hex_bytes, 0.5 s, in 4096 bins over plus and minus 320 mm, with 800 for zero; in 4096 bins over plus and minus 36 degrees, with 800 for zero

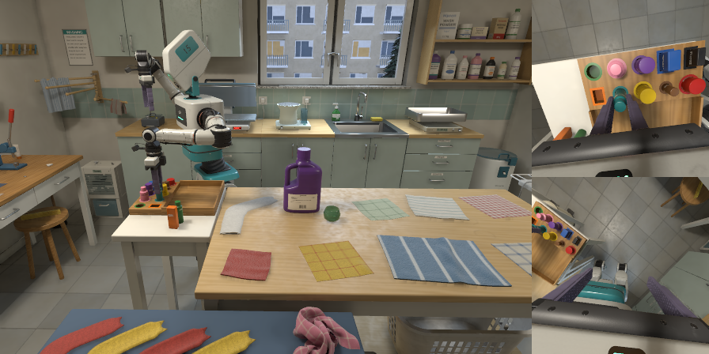R -641 295 1791, 0 100 0, -49 0 87, 128. L -489 599 1351, 0 100 0, 1 0 100, 28. Base. Camera 681, 0 37 93, 100 0 0

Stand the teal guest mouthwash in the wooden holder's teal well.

80080080080080080000080580084B800800800CF7800800800
